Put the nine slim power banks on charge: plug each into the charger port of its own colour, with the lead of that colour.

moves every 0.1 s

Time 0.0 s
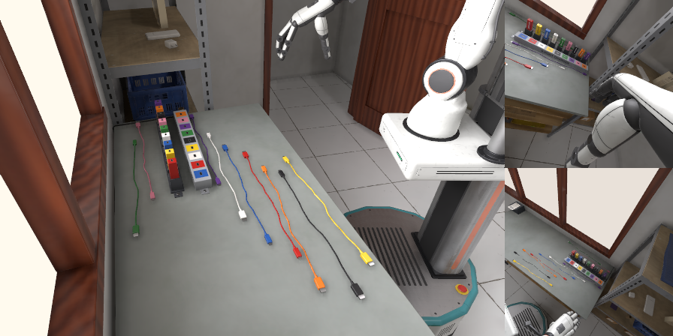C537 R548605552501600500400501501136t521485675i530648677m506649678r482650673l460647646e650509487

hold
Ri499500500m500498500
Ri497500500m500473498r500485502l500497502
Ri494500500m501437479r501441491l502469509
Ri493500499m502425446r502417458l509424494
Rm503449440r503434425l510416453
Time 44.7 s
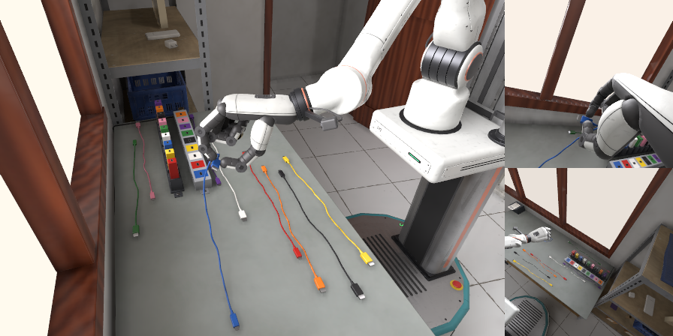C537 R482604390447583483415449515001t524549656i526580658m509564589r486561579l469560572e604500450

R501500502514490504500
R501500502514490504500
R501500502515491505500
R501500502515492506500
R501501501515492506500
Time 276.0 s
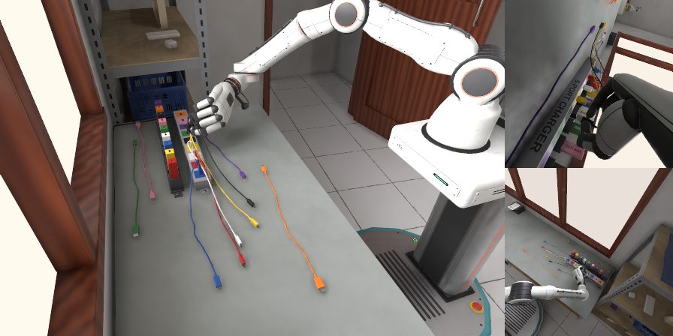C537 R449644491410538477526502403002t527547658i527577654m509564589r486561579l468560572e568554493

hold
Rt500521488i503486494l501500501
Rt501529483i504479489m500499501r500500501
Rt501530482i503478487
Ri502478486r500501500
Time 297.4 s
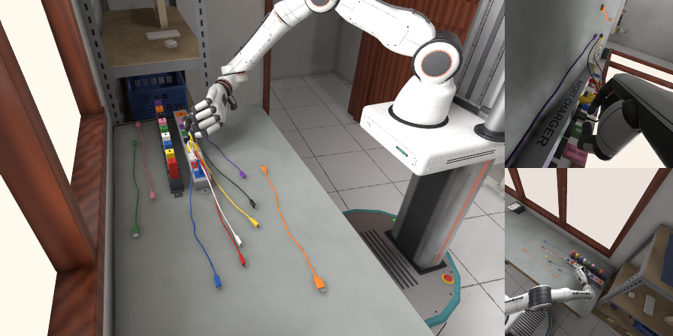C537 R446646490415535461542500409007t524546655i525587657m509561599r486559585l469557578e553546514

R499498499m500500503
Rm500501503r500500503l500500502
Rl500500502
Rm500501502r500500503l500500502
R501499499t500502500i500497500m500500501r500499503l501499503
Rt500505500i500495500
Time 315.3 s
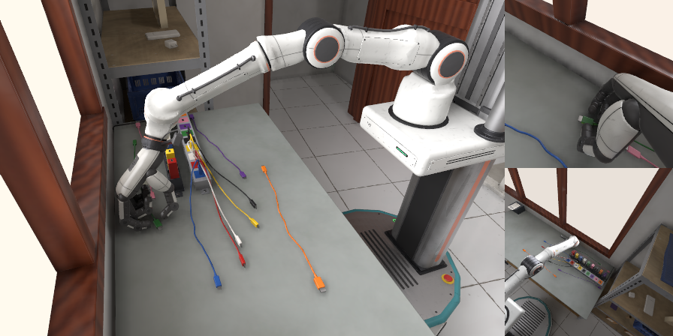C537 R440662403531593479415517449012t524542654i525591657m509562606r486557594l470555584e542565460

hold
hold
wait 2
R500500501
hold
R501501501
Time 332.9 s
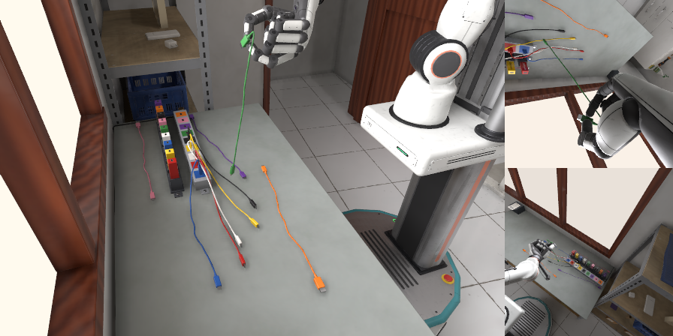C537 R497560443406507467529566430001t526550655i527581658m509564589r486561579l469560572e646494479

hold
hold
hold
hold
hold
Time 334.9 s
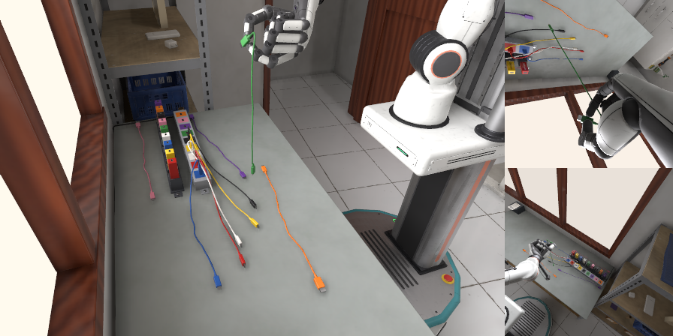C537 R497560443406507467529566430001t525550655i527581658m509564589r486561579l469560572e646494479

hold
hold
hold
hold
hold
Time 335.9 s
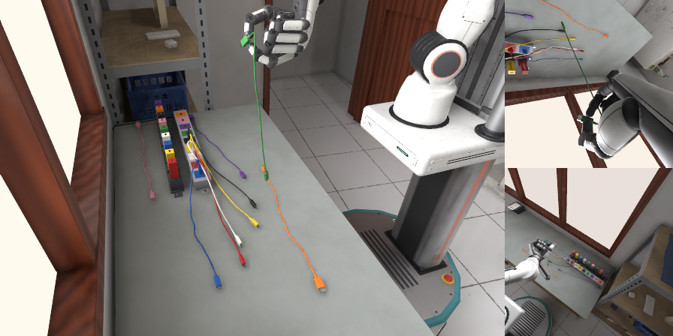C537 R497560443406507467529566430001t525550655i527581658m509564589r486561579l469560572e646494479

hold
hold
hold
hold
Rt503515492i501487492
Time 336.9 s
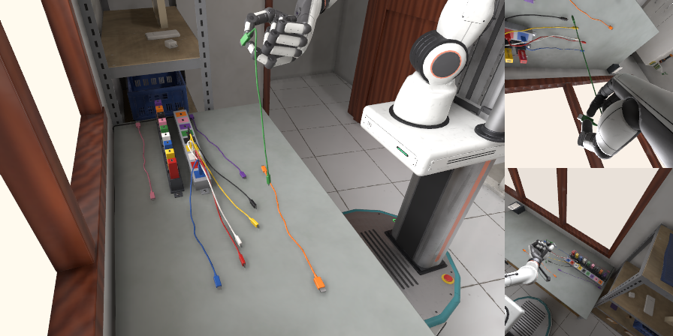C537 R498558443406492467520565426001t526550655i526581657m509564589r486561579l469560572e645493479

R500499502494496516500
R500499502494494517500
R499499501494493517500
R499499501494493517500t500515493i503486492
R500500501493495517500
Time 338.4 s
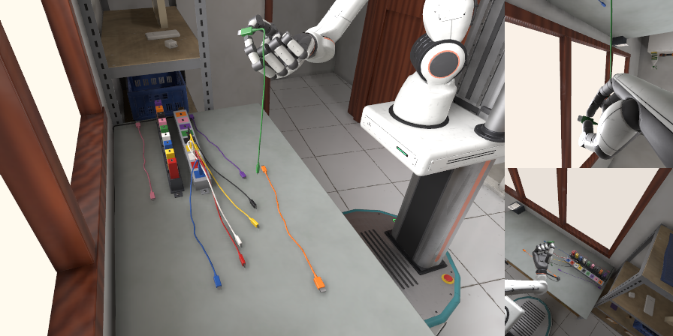C537 R498555444430438465497551414001t524550656i526581657m509564589r486561579l469560572e611493483

R502499500508500483500
R501499500507503483500
R500499500507505483500
R501499500507507483500
R501499499506509484500
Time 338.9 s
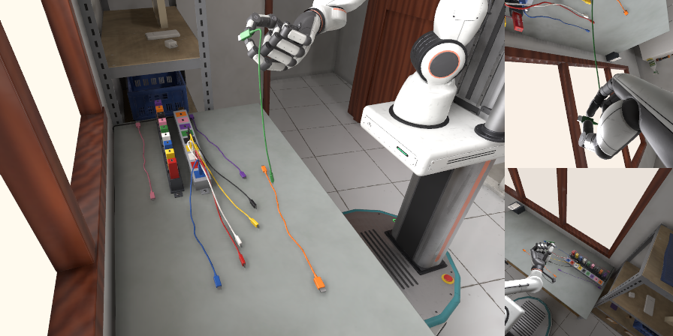C537 R498557443413467464510561421001t524550656i526581657m509564589r486561579l469560572e635492479

R501500499505510485500
R500501499504512485500
R500501500504513487500
R500500500503513489500
R500501500501512491500
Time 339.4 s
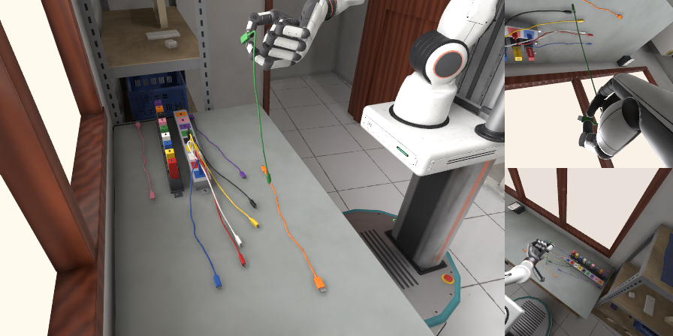C537 R497558444402491483508565424001t524550656i526581657m509564589r486561579l469560572e652495481

R500501500500508494500
R500501500500504497500
R500501501500501499500
hold
R500500500
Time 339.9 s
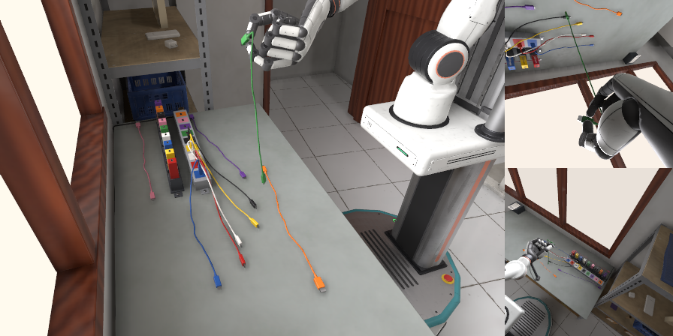C537 R497559444401497490505565424001t524550656i526581657m509564589r486561579l469560572e654496483

hold
hold
hold
hold
hold
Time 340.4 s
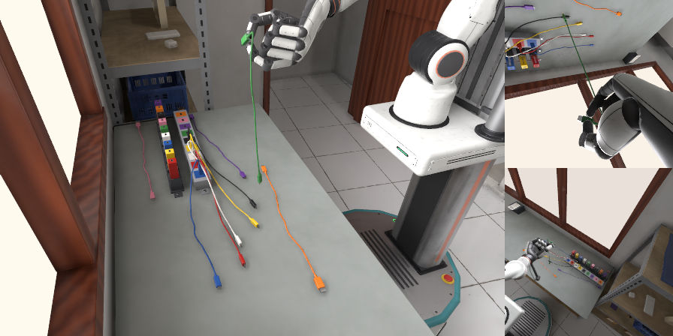C537 R497559444401497490505565424001t524550656i526581657m509564589r486561579l469560572e654496483

hold
hold
hold
hold
hold
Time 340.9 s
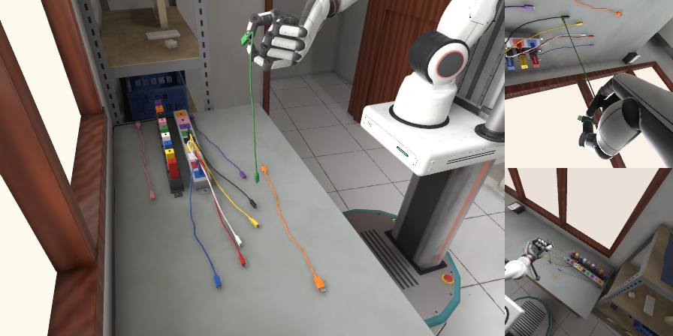C537 R497559444401497490505565424001t524550656i526581657m509564589r486561579l469560572e654496483

hold
R500500501500499500500
R500500500500498500500
R499500499500496500500
R498500499500494500500
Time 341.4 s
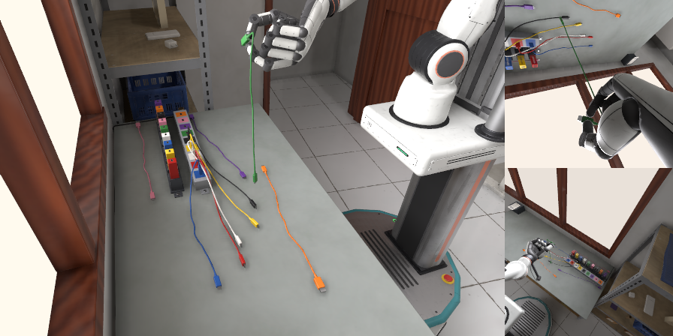C537 R497559444401497487508565424001t524550656i526581657m509564589r486561579l469560572e653496482

R498500498501492500500
R498501498501491499500
R498501497501489499500
R497501496501487499500
R496502495501485499500
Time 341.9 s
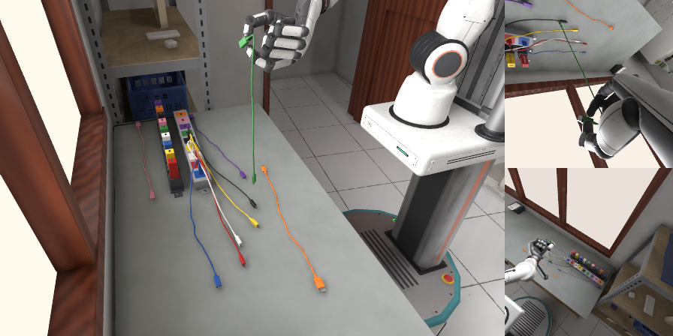C537 R496560441405499468523566428001t524550656i526581657m509564589r486561579l469560572e645493480

R495502495501483499500
R495502495501482498500
R495502495501481498500
R495502494501481499500
R495502494501481499500
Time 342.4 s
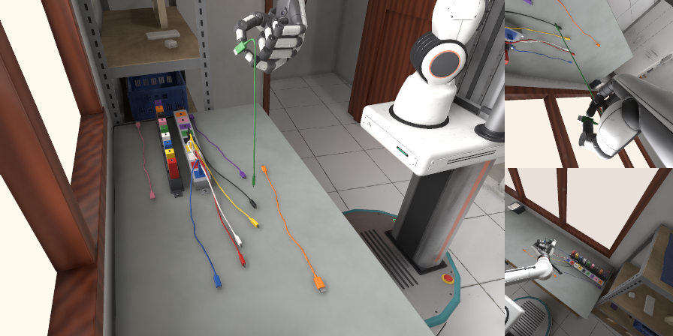C537 R495562436421503439548566442001t524550656i526581657m509564589r486561579l469560572e626492480

R495502494501481499500
R495503494500482499500
R495505495500483499500
R494508496501484499500
R493512498501486499500
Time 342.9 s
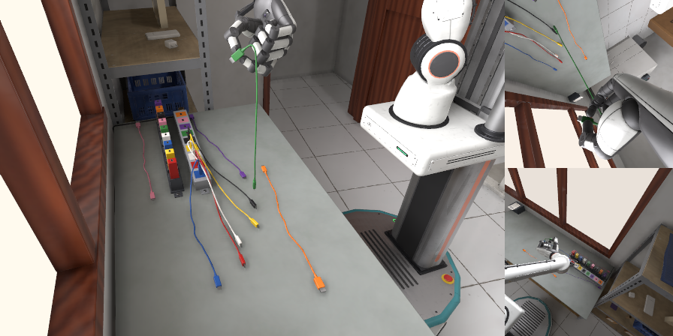C537 R494564432445506417566565462001t524550656i526581657m509564589r486561579l469560572e604495483

R493515501500488499500
R492518504500490499500
R491521506500492499500
R489524509500495500500
R488526512500498500500
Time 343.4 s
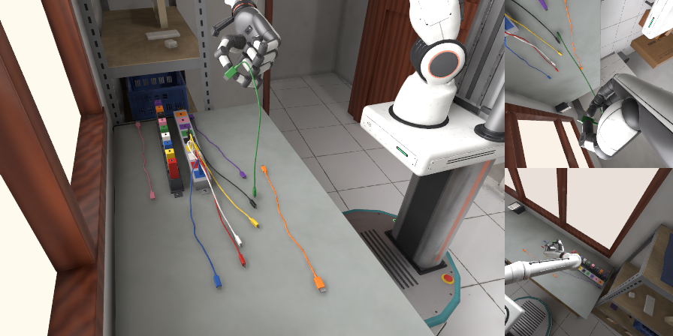C537 R490574434461508408573564474001t524550656i526581657m509564589r486561579l469560572e586502486

R488529516500501499500
R487531519500503498500
R486532520500504498500
R486532522500505499500
R485532523501507499500
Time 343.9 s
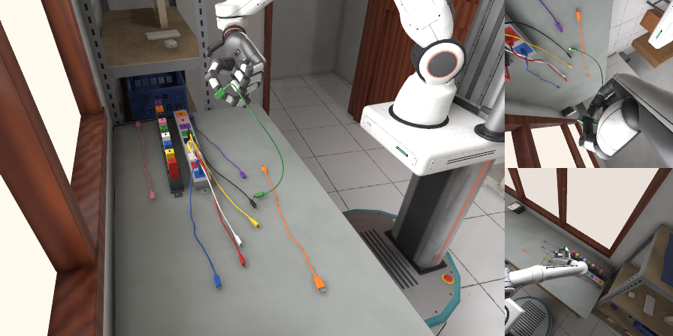C537 R481593444458508409574562472001t524550656i526581657m509564589r486561579l469560572e574511492

R485532524501508498500
R485531525500508497500
R485530526500509496500
R486529526499510495500
R486526526499511494500
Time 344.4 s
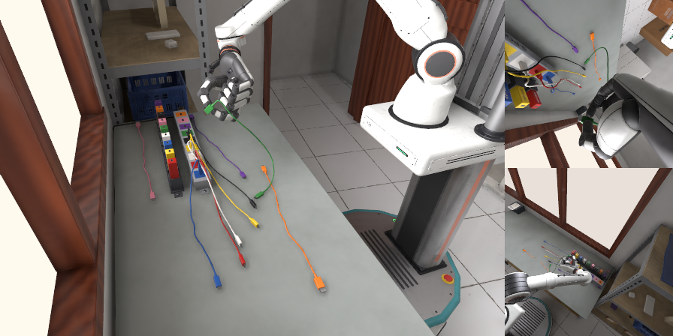C537 R473609457448510415572558462001t524550656i526581657m509564589r486561579l469560572e565520499

R487525526498512493500
R487522526498512492500
R488521526497513491500
R489519527497514491500
R490518526496515490500
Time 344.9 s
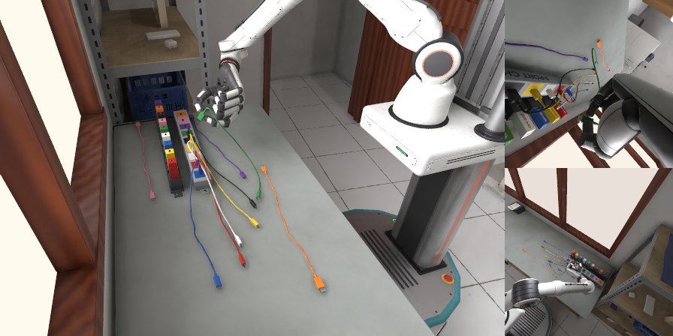C537 R464624474431516430569543442001t524550656i526581657m509564589r486561579l469560572e560528507

R489516526496515490500
R489515525495515490500
R489514523495515490500
R489514521494515490500
R488514520494514490500
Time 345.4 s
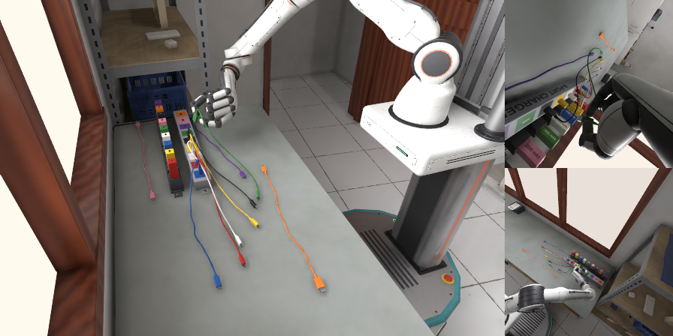C537 R456633488418525449557523421001t524550656i526581657m509564589r486561579l469560572e559535513

R488514519494514491500
R488513517494514492500
R489511515494513493500
R490509513495511494500
R492507510496510495500
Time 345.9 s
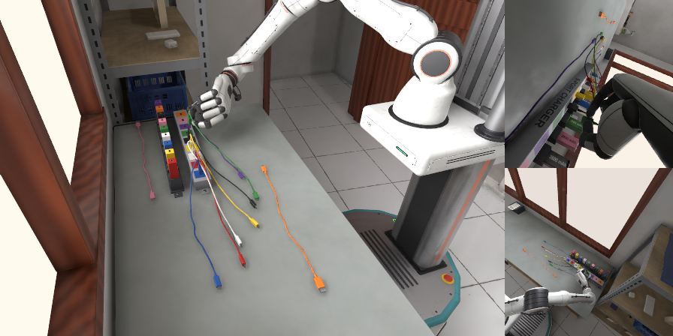C537 R449641498412533466538505408001t524550656i526581657m509564589r486561579l469560572e557540516

R493507507496509495500
R494505505497507496500
R495503504498505498500
R497502503498504499500
R499501502
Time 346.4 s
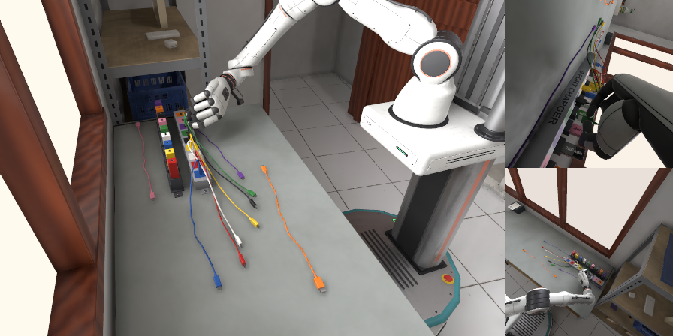C537 R445644502411537474527498404001t524550656i526581657m509564589r486561579l469560572e556542517

R500499501500501500500
hold
R501499499
R501499499500500500500
R502499499
R502501499
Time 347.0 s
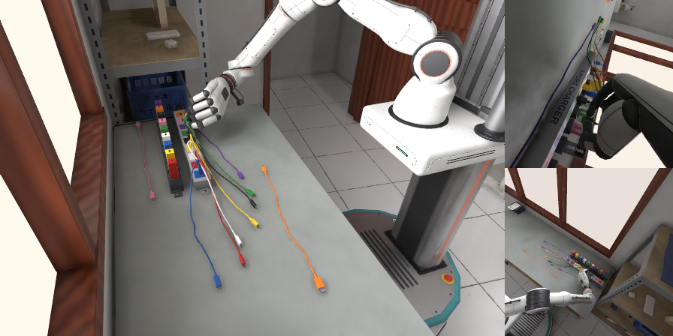C537 R445645502411538475526497403001t524550656i526581657m509564589r486561579l469560572e556542517

R502504499499500500500
R502507499
R502508500499500500500
R501506500
R501505500
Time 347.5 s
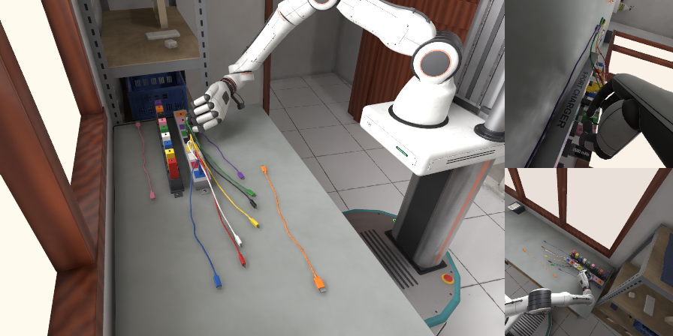C537 R445648502411538474526496404001t524550656i526581657m509564589r486561579l469560572e555546518

R502504499
R501502499
R501501500
R501501500
R501502500
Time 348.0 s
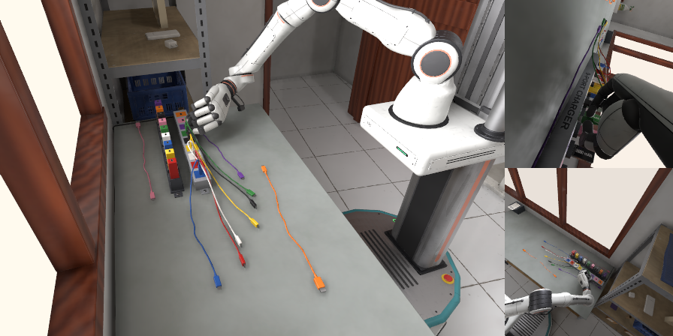C537 R445650502411537474526496404001t524550656i526581657m509564589r486561579l469560572e554547518

R501502499
hold
hold
hold
R501502500
hold
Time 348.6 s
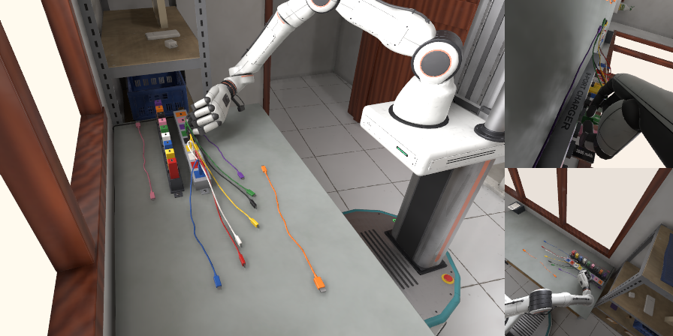C537 R445650502411537474526496404001t523550656i526581657m509564589r486561579l469560572e554547518

R501502501
hold
hold
hold
R501502500499500499500t505522488i504479488m500499501l500500501
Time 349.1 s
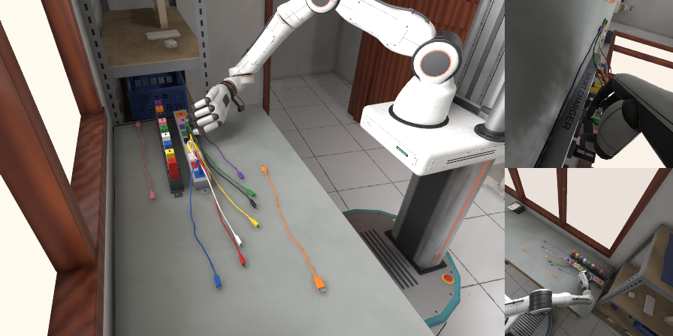C537 R445651502411538474526496404001t522550656i526581657m509564589r486561579l469560572e554547518

R501503500t506527485i505475484
R501503500499501500500
R501504500499501500500t507527484l501500500
R501504500499501499500m500501500
R501505499
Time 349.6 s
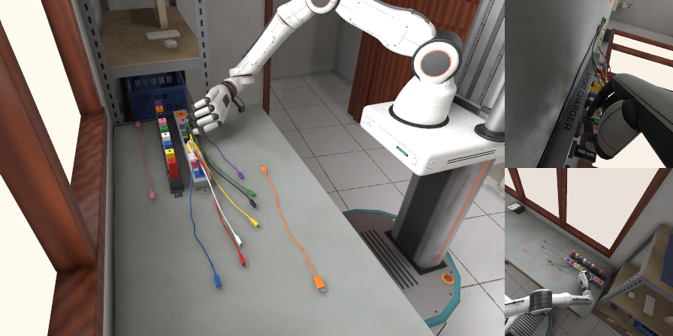C537 R445651503411538474525494403001t522550656i526581657m509564589r486561579l469560572e554548518

hold
R501505500499500500500
hold
hold
hold
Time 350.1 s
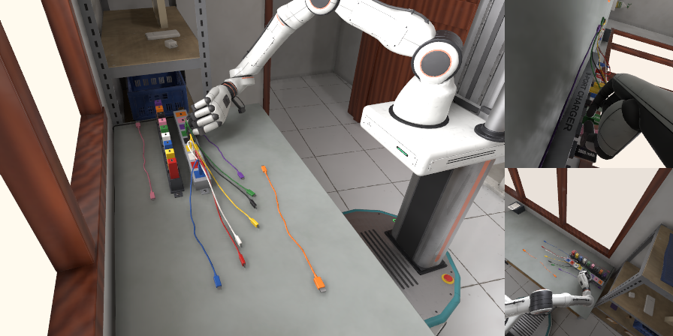C537 R445651503411537474525493403001t521551656i526581657m509564589r486561579l469560572e554549519

R501505499500500499500
R501506499
R501506499500500499500
R501507499500500498500
R501508499
hold
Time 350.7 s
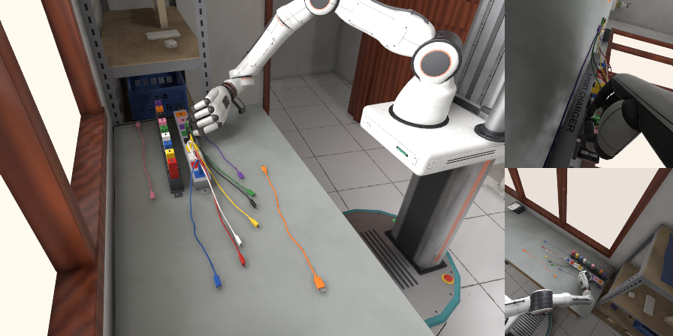C537 R445653502412539474525492403001t521550656i526581657m509564589r486561579l469560572e553549519

R501503499
hold
hold
hold
Rt506526485i505476485
R501501499t503513494i502488494
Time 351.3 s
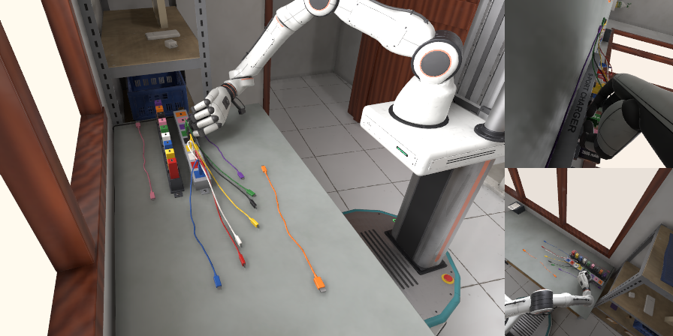C537 R445653502412539474525492403001t523550656i526581657m509564589r486561579l469560572e553549519

R501500499t500499500i499500500
Ri500501500
Rt500498500i500502500
Rt500497500i500503500
Rt500496500i499504500
